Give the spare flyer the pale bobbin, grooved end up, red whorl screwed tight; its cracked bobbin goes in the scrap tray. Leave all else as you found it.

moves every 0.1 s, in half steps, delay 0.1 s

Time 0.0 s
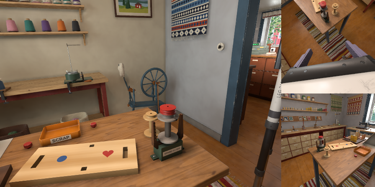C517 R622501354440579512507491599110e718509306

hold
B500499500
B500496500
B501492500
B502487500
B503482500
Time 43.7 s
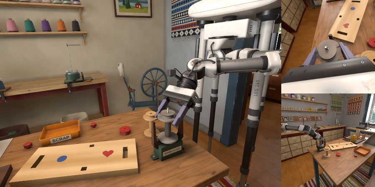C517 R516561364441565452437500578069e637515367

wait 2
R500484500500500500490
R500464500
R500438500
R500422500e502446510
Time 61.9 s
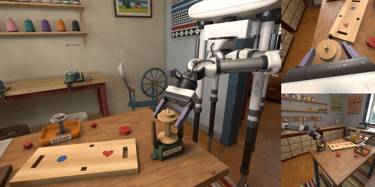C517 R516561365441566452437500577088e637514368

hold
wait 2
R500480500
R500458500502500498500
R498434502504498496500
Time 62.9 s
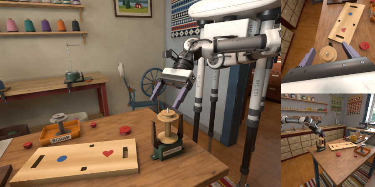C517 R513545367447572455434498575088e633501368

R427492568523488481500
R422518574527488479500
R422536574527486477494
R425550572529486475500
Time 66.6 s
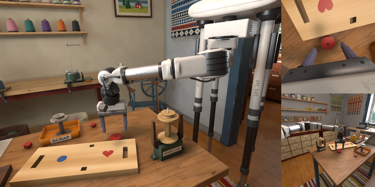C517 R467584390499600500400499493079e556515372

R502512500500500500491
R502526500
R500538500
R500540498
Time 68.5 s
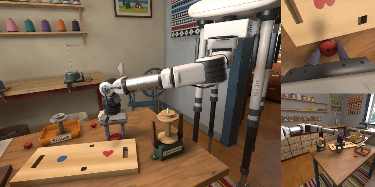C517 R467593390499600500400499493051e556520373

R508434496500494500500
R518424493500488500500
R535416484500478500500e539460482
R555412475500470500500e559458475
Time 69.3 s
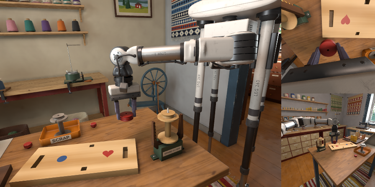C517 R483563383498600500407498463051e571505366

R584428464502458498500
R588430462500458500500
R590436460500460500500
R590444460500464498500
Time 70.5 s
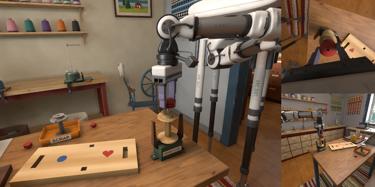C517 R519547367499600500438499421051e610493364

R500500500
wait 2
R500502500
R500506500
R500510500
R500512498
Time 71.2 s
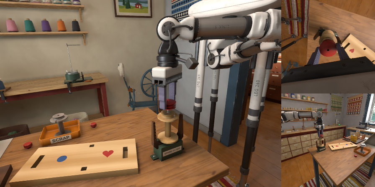C517 R519548367499600500438499421051e610494364

R500512500
R500512500
R498512500
R498512500
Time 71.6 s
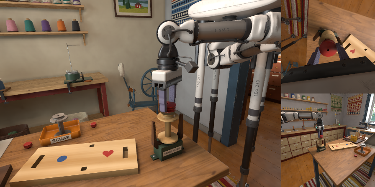C517 R519550367499600500438499421051e610495364

R500508500
R500500500500500500500
hold
hold
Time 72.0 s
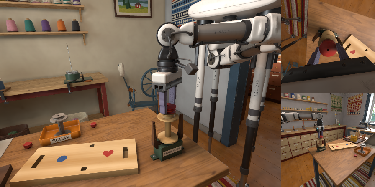C517 R519551367500600500438500421051e610495364

hold
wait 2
R498500500500538500500
R498502500500576500500
R498502500500596502500
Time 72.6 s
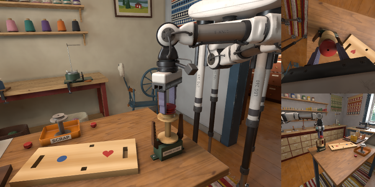C517 R519551367500600500426500432051e610497363

R498502500500598502500
R498502500500604500500
R498502500500612500500
R498502500500614500500e500530494
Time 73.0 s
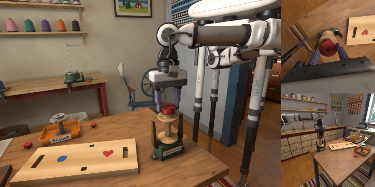C517 R519551367500600500401500486051e610500363

R498502500500614500500
R498502500500614500500
R498502500500616500500
R498502500502616500500
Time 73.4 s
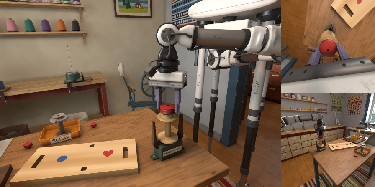C517 R519552367499600499420500560051e609505362

R500502500502614500500
R498502500500614500500e498506498
R498502500500614500500e504488502
R498502500500614500500
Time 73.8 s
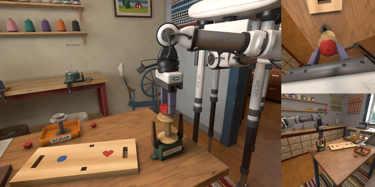C517 R519552367499600500497500600051e609507361

R498502500500614500500
R500502500500614500500
R498502500500614500500e500498500
R498502500500614500500e500486502
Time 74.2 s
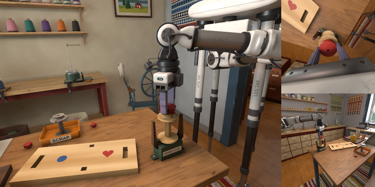C517 R519552367499600500562501579051e609508361

R498502500500614500500
R500502500500614500500
R500502500500614500500
R498502500500614500500e498498500
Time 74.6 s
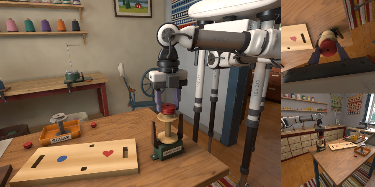C517 R519552367499600500599501511051e609507361

R498502500500614500500e500484502
R498502500500614500500
R498502500500614500500
R498502500500614500500
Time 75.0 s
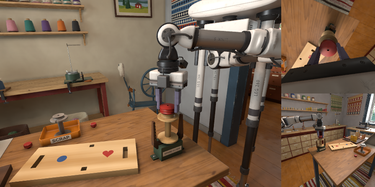C517 R519552367499600500571501430051e609508361

R498504500500608500511
R498504500500574500500
R498502500500534500500
R498502500500510500500
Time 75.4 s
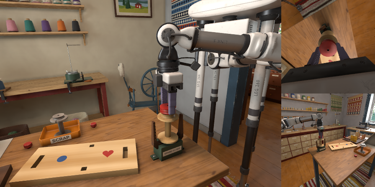C517 R519552367499600500517500401051e608510361

hold
hold
hold
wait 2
R500500500500454500500
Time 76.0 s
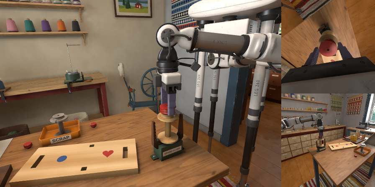C517 R519552367499600500515500401062e608510361

R500500500500410500500
R500500500498386500500
R502500500500384500500
R500500500500384500500
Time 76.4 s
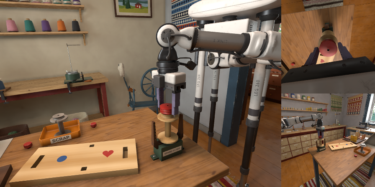C517 R519552367499600500560500420062e609508361

R500500500500384500500
R500500500500384500500
R500500500500382500500
R500500500500382500500
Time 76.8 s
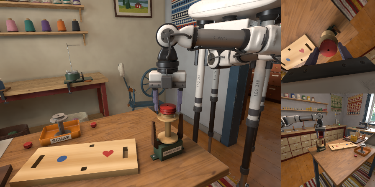C517 R519552367499600500599501488062e609503362

R500498500500384500500
R500498500500384502500
R502500500500384500500
R500500500500384500500
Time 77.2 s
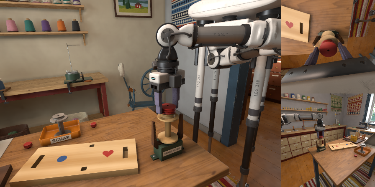C517 R519552367499600500577501564062e610498363

R500500500500384500500
R500500500500384500500
R500500500500384500500
R500498500500384500500e500490504
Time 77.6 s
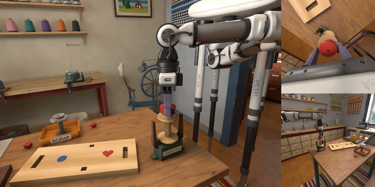C517 R519552367500600500497500600062e610491365

R500500500500384500500e502504500
R500500500500384500500
R500500500498384500500e500498500
R500498500498384500500e500504498
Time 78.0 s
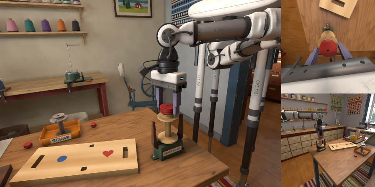C517 R519552367499600500433499574062e610491365

R500500500500384500500
R500500498500384500500e500506498
R500500500500384500500
R500500502500384500500e500500500
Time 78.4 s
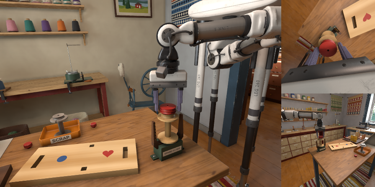C517 R519552367499600500400499492062e610491365

R500500500500382500500e500506498
R500500500500382500500
R500500500500390500481
R500500500500426500500
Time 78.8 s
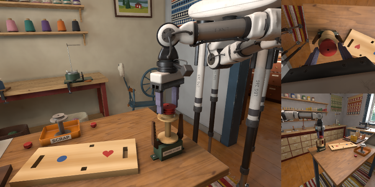C517 R519552367499600500430500429062e610491365

R500500500500474500500
R500500500500538500500e500518494
R500500500500586500500
R500500500500612500500
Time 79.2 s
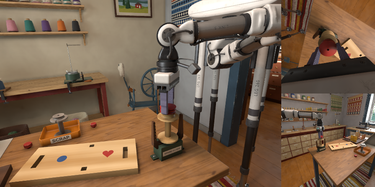C517 R519552367499600500448500415052e610489366

R500500500500616500500
R500500498500618500500
R500500498500618500500
R500500498500616500500
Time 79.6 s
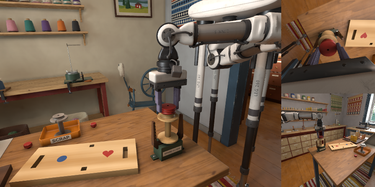C517 R519552367499600500403499477052e610495364

R498500498500616500500
R498500498500616500500
R498500498500618500500e496532492
R498500498500618500500
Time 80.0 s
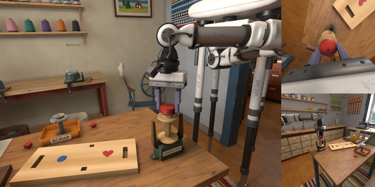C517 R519552367500600500417500555052e610500362

R498500498500616502500
R498500498500616502500
R498500500500616502500
R498500500500618500500
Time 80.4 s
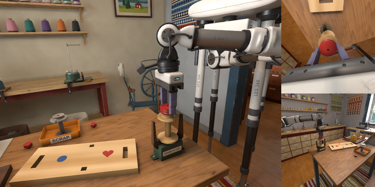C517 R519552367500600500493500600052e609507361

R498500500500618500500
R498500500500618500500e500490502
R498500500500616500500
R498500500500616500500
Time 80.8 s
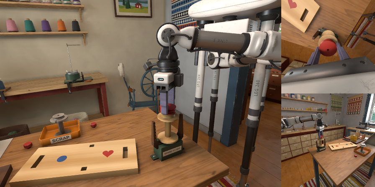C517 R519552367499600499568501574052e609507361

R498502500502616500500
R498502502502618500500e496508498
R498502502500618500500e500484502
R498500502500618500500
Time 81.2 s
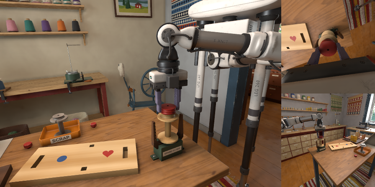C517 R519552367499600500599501512052e609509361

R500500502500616500500
R500500502500616500500
R500502502500618500500
R500502502500618498500
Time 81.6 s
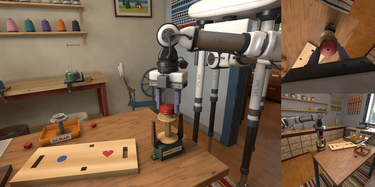C517 R519552367499600500570501429052e609510361

R500502500500610498510
R500502500500574500500
R500500500500536500500
R500500500
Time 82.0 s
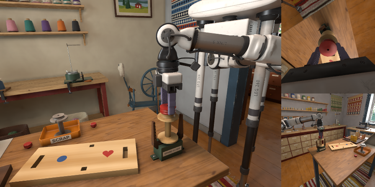C517 R519552367499600500514500401062e608512361

hold
hold
R500500500500500500500
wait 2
R500500500500454500500
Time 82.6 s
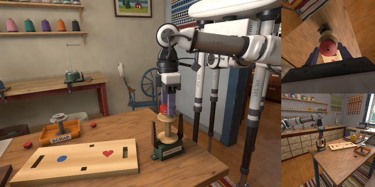C517 R519552367499600500512500401062e608512361

R500500500500410500500
R500500500500386500500
R500500500500384500500
R500500500500382500500
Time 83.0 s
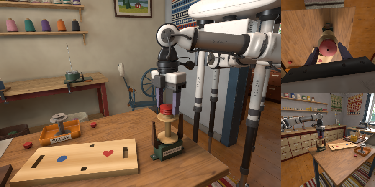C517 R519552367499600500573501431062e609509361

R500500500500382500500
R500500500500384500500
R500500500500384500500
R500500500500384500500
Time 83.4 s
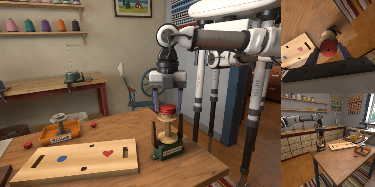C517 R519552367499600500600501506062e609504362

R500500500500382500500
R502500500500382500500
R500500500500382500500
R500500500500384500500
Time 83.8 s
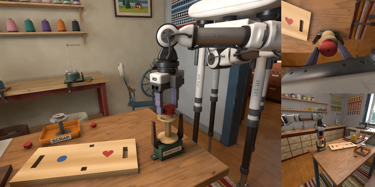C517 R519552367499600500572501570062e609501362

R500500500500384500500
R500498500500384500500
R500498500500384500500
R500500500498384500500
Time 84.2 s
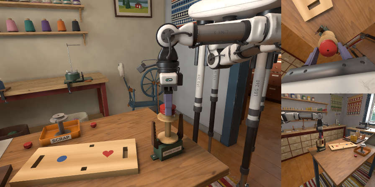C517 R519552367500600500499500600062e610495364

R500500500498382500500
R500500500500382500500e502494502
R500500500500384502500e502508498
R500502500500384500500
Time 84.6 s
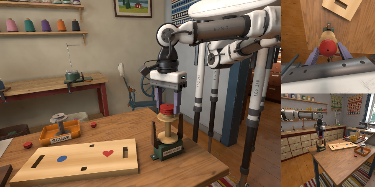C517 R519552367499600500426500568062e610490365

R500500500500384500500e500502500
R500498500500382500500e500506498
R500500500500382500500
R500500500500384500500e500500500
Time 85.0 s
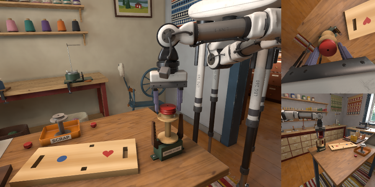C517 R519552367499600500402499483062e610490365

R500500502500384500500e500502500
R500500500500384500500
R500498498500390500481
R500498500500426500500
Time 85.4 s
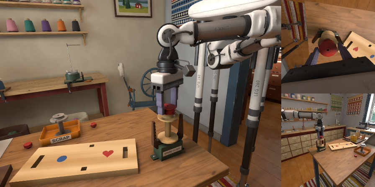C517 R519552367499600500436499423062e610489366

R500500500500474500500
R500502500500536500500e500518492
R500502500500584500500
R500502500500612500500
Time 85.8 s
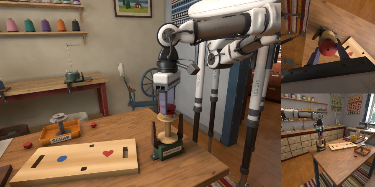C517 R519552367499600500433499426053e610489366

R500502500500618500500
R500502500500618500500
R500502500500616500500
R500502500500616500500
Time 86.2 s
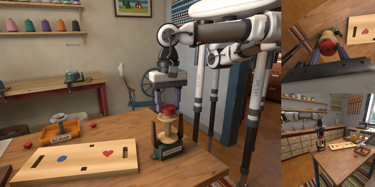C517 R519552367499600500400499498053e610495364

R498502498500616500500
R498502498500618500500e498534492
R498502498500618500500
R498502500500618500500
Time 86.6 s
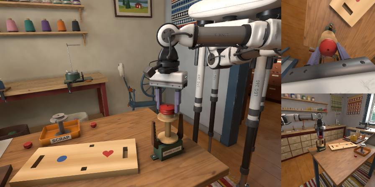C517 R519552367499600500423500564053e610499363

R498502500500616500500
R498502500500616500500
R498502500500616500500
R498502500500618500500
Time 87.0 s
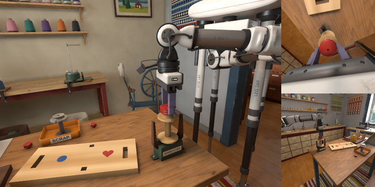C517 R519552367499600500493500600053e609504362

R498502500500618500500
R498502500500618500500
R498502500500616500500e500498500
R498502500500616500500e502488502
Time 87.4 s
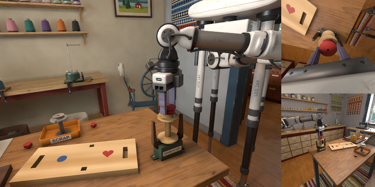C517 R519552367499600500568501573053e609508361

R498502500500616500500
R498502500500618500500
R498502500500618500500
R498502502500618500500e498494500
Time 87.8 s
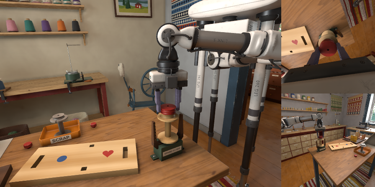C517 R519552367499600500600501491053e609509361

R498502502500616500500e502484502
R500502500500616500500
R500502500500616500500
R500502500500618500500
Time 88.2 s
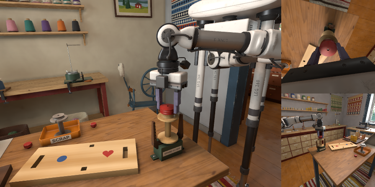C517 R519552367499600500570501428053e609507361

R500502500500610500510
R500502500500576500509
R500502500500536500500
hold
